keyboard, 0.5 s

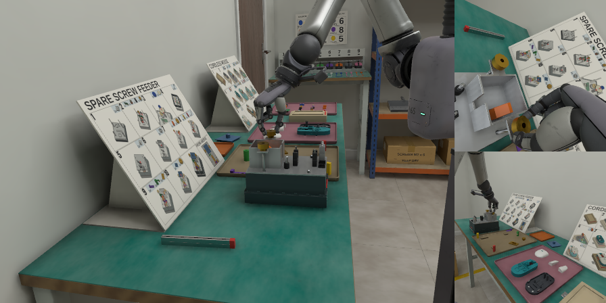R 89 226 860, 1 100 1, -97 1 -25, 9, tips 10 24 104, 13 53 105, 5 37 53, -9 35 48. Base. Camera 369, -2 30 95, 100 6 0

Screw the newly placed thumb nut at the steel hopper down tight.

> e55 x9 ring 0 1 -1
